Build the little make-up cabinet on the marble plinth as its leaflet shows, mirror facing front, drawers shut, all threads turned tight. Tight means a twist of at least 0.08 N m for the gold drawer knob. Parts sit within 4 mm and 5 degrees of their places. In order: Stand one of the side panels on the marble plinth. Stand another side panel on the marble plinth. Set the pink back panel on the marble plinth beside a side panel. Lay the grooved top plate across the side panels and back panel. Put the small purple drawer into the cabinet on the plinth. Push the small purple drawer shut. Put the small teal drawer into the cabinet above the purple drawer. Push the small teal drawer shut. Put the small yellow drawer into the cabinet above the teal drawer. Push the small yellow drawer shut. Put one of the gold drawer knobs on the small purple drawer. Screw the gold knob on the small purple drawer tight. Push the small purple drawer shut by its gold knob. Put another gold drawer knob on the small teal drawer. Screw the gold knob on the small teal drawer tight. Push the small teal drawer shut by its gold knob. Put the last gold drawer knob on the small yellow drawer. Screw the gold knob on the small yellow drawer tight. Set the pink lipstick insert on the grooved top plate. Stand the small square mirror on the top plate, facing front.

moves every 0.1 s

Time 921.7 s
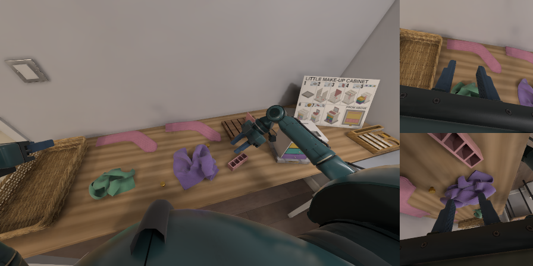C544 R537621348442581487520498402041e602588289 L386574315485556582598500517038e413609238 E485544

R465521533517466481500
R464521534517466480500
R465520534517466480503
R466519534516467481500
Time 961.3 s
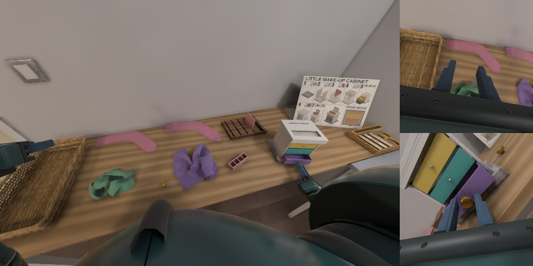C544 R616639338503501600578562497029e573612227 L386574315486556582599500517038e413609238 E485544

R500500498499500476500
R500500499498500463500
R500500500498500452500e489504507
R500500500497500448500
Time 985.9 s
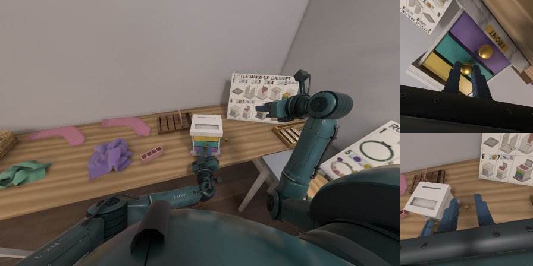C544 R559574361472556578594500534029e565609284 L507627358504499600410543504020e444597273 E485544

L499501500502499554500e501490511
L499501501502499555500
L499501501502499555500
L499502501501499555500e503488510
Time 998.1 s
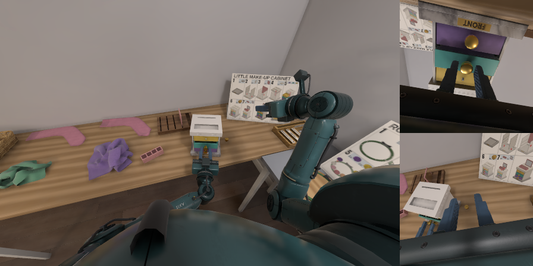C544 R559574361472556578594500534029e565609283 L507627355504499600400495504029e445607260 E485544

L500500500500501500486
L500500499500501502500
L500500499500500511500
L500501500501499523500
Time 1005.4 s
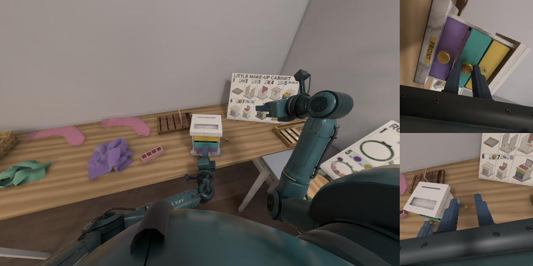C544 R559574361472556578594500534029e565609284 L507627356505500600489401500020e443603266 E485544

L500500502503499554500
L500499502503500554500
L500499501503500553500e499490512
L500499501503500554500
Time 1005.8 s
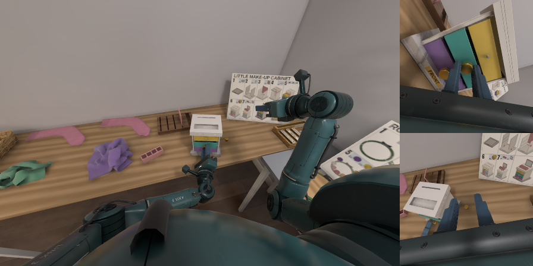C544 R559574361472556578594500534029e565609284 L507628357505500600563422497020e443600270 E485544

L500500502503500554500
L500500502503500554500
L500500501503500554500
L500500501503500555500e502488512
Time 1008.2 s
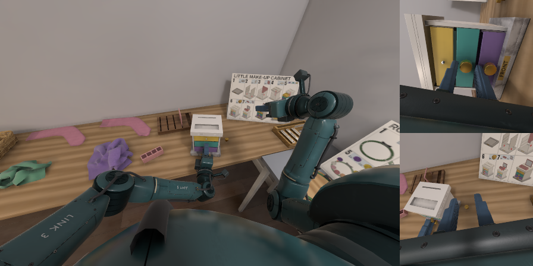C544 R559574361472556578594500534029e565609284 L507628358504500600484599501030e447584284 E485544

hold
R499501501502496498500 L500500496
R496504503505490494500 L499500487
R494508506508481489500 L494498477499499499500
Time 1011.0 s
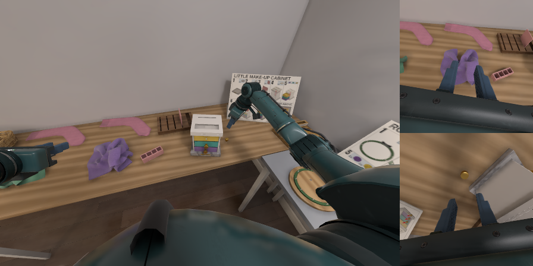C544 R542621385482598511441498419035e582579312 L391577316484553583599508514030e368541205 E485544

R500541502 L474488493498496489500
R500536501 L485493496499497494500
R500527501 L494497498499499497500
R500517500
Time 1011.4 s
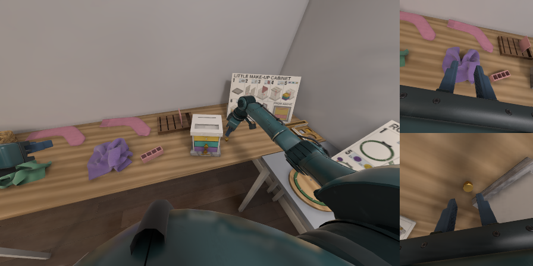C544 R541635386482598512443500418035e580583309 L386574315486556582599500517030e370539199 E485544

R500507500
R500502500500500499500 L500501500
hold
R500499500
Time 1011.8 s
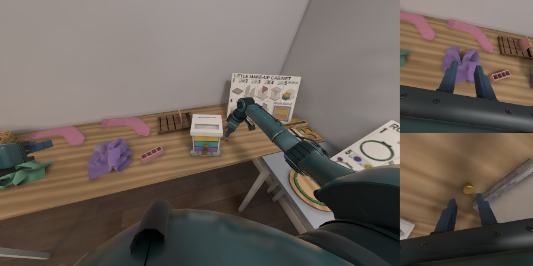C544 R541636386483598512443500418035e579584309 L386574315486556582599500517030e370539199 E485544

hold
hold
R501499500
L500501500
hold
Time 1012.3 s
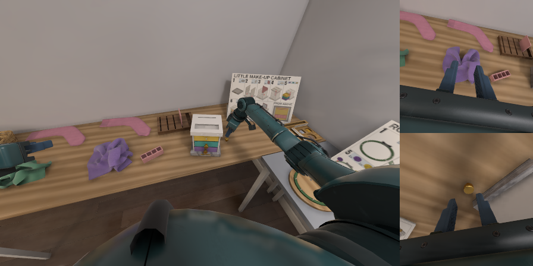C544 R542636386483598512443500418035e580584309 L386574315486556582599500517030e370539199 E485544

hold
hold
R500505498
R499511497
R498518497
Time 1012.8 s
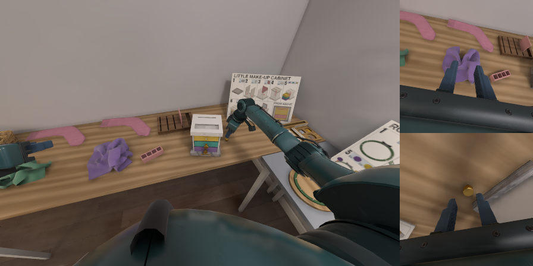C544 R542638385483598512443500418035e580584309 L386574315486556582599500517030e370539199 E485544

R497520498
R497518499
R498513501
R499507501
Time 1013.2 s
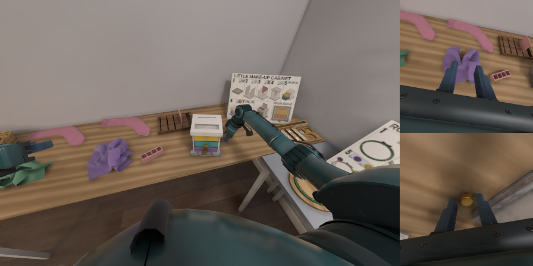C544 R540645384483598511443500418035e577586308 L386574315486556582599500517030e370539199 E485544

hold
R500500500
R500500500500500500465
hold
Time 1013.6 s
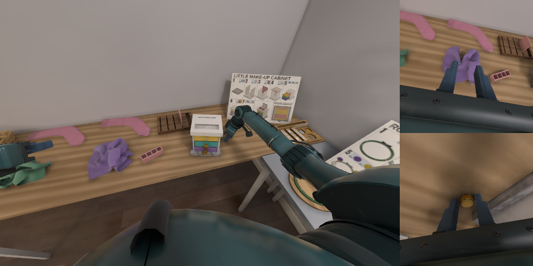C544 R540646385483598512443500418025e577587308 L386574315486556582599500517030e370539199 E485544

hold
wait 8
R500501500
hold
hold
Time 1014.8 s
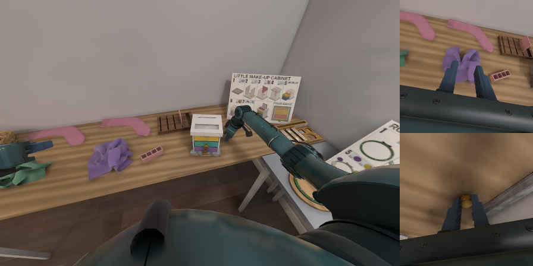C544 R540646385483598512443500418019e577587308 L386574315486556582599500517030e370539199 E485544

R499491500
R499480500
R500470500
R500466499
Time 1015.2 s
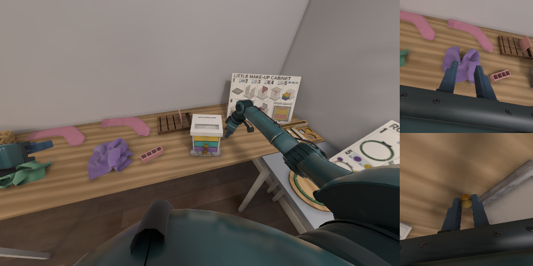C544 R540636385483598512443500418019e579585309 L386574315486556582599500517030e370539199 E485544

R500463500
R500464498500500500500
R500467488502498499500
R501474475504496496500
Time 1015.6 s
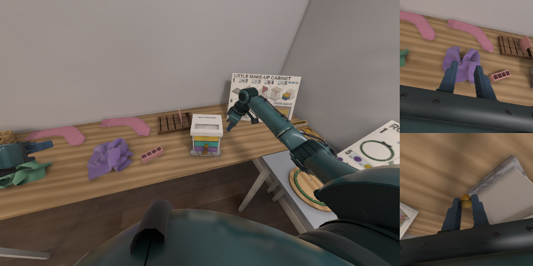C544 R540622381484598514444503417019e583582309 L386574315486556582599500517030e370539199 E485544

R501486460508493493500
R499497450511491490500
R495502454513488487500
R491502464515486485500
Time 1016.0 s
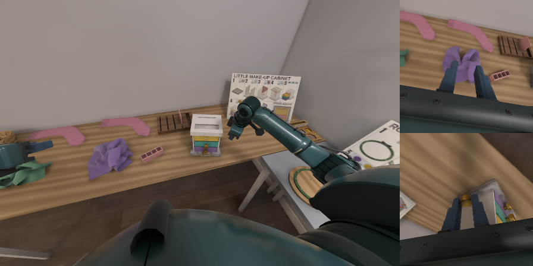C544 R539619363496595530459526412019e595585299 L386574315486556582599500517030e370539199 E485544

R487502473517485484500 L500500500
R485502477519484483500
R483501479520483482500
R483500480520483482500
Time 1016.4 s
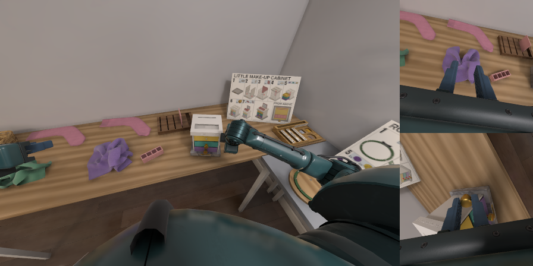C544 R533620354509582557491557418019e598587295 L386574315486556582599500517030e370539199 E485544

R482499482519484483500
R481499484519484483500
R478499488521483481500
R475498491524481480500
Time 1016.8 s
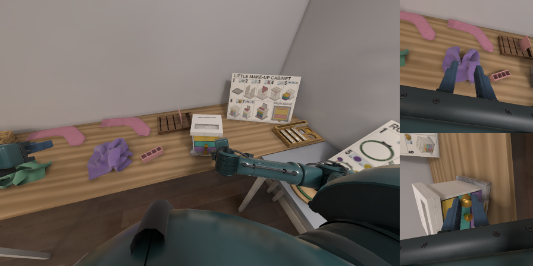C544 R524619347510558581527576442019e595590294 L386574315486556582599500517030e370539199 E485544

R471497496525480479500
R470496500525480479500e487502507
R470496504524480479500
R472497508522481480500
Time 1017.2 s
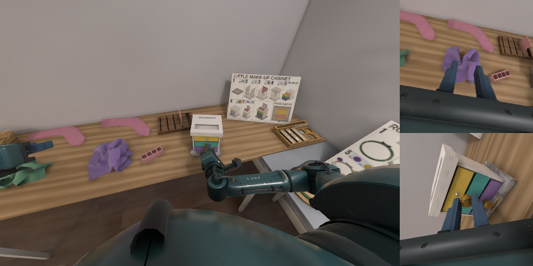C544 R511618347496524597563576484019e589592297 L386575315486556582599500517030e370539199 E485544

R481498514515487487500
R491498517507494494500
R498499511502498498500
hold
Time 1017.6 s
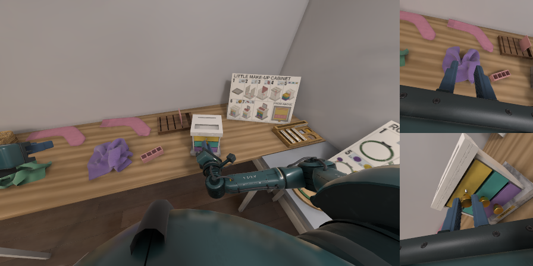C544 R508617352489515598571571498019e587591299 L386575315486556582599500517030e370539199 E485544

hold
R500500500
hold
R501500503
R501500505
R501500506
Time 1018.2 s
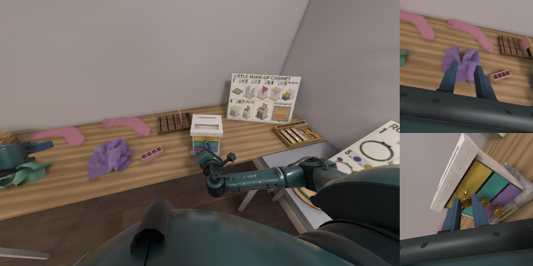C544 R508617353489515598571571497019e587590299 L386574315486556582599500517030e370539199 E485544

R501500505
R501500504
R501500504
R500500504
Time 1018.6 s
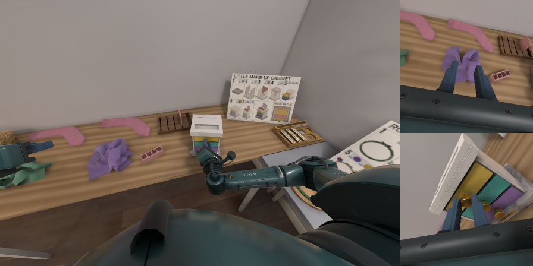C544 R508617355489515598571571497019e588590300 L386574315486556582599500517030e370539199 E485544

R500500505
hold
hold
hold
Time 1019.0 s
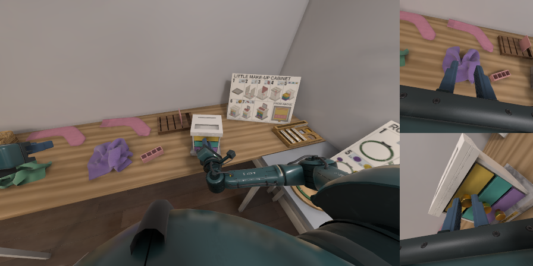C544 R508617357489515598571571497019e587590300 L386575315486556582599500517030e370539199 E485544

R501500501501500511500
R501500501501500523500e505502495
R501500501502500529500
R501500501502500532500
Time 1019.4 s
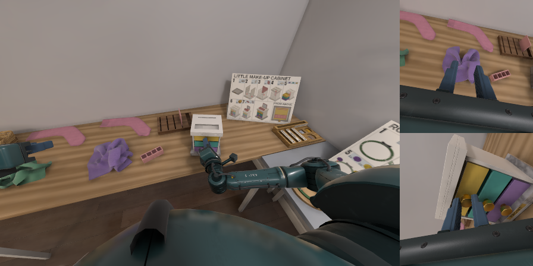C544 R508617357485510598549587499019e589591298 L386574315486556582599500517030e370539199 E485544

R500501501501500533500
R500501501501500532500
R500501501501501532500e498507493
R500501501501501532500
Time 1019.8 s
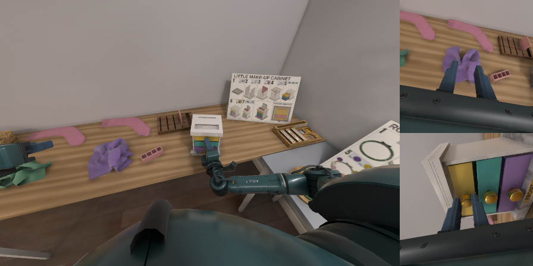C544 R508617357482499598502600501019e589594294 L386574315486556582599500517030e370539199 E485544

R501501501500500533500
R501501501500500533500
R500502501500500532500e493509494
R500502501501501533500
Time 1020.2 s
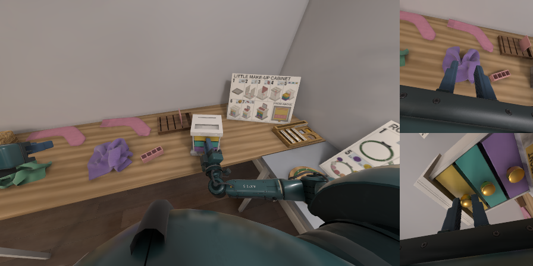C544 R508617357485490598456590503019e587598290 L386574315486556582599500517030e370539199 E485544

R500502500500500533500
R500502500500500533500e490508495
R500502499500500533500
R500502499500500532500
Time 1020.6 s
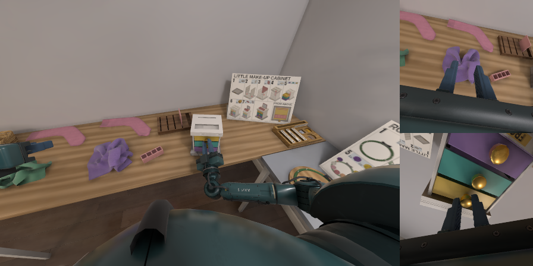C544 R508617356492482598419558504019e583602288 L386574315486556582599500517030e370539199 E485544

R500502498500500532500
R500502498500500533500
R499502498501500533500e488507495
R499502498501500533500
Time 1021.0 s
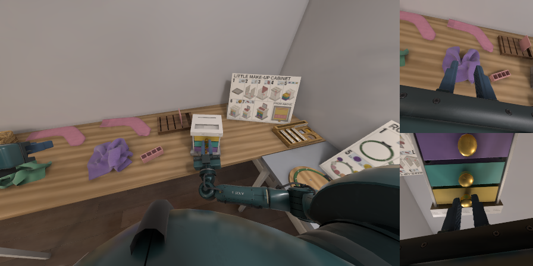C544 R508617356501478598401515504019e578606285 L386574315486556582599500517030e370539199 E485544

R499502497500500533500
R499502497500500533500
R499501498501500533500
R499501498501500532500e490504496
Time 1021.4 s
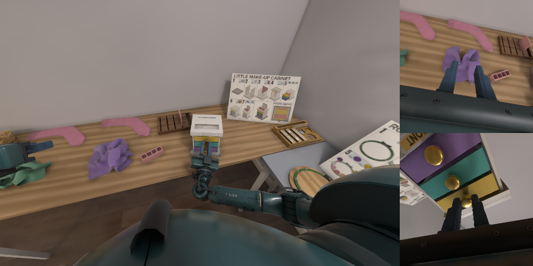C544 R508617355511480597406466503019e572609282 L386574315486556582599500517030e370539199 E485544

R500501498501500532500
R500501498501500533500
R500501498501500531500
R500501498500500527500
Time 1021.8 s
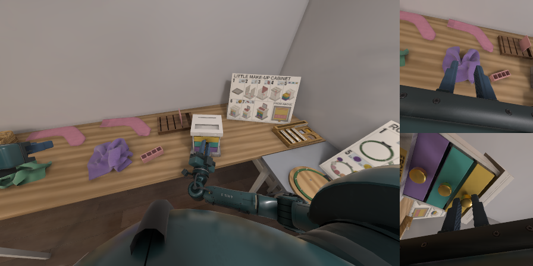C544 R507617354518485597431427501019e569611280 L386574315486556582599500517030e370539199 E485544

R500501499500501517500
hold
hold
R500501500499500499510
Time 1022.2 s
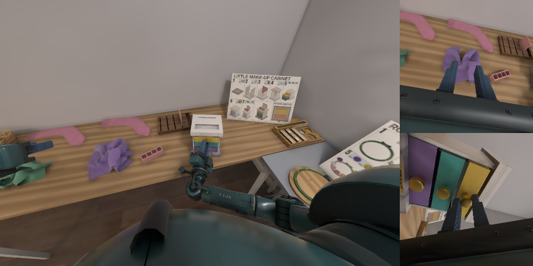C544 R507617354521487597443418501020e567611279 L386574315486556582599500517030e370539199 E485544

hold
hold
hold
R500499500499499500500
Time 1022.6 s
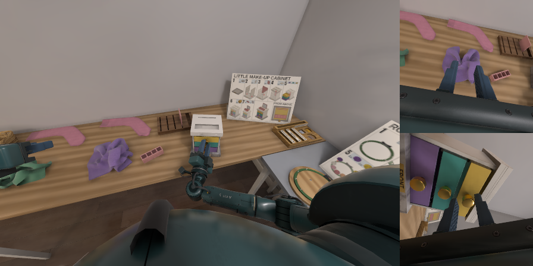C544 R507617354521488597442418502030e567611279 L386574315486556582599500517030e370539199 E485544

R500499500497495501500
R501498500494491501500
R501498500492490500500
R500498500493490500500e521492504
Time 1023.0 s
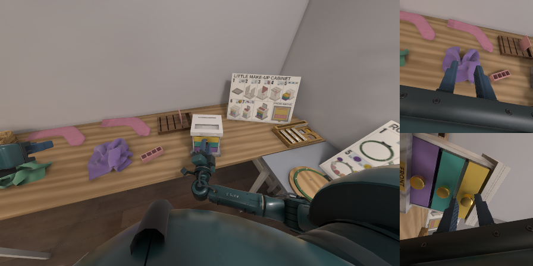C544 R508617354511496599443418502030e574610278 L386574315486556582599500517030e370539199 E485544

R499499500496494500500
hold
R500500500
hold
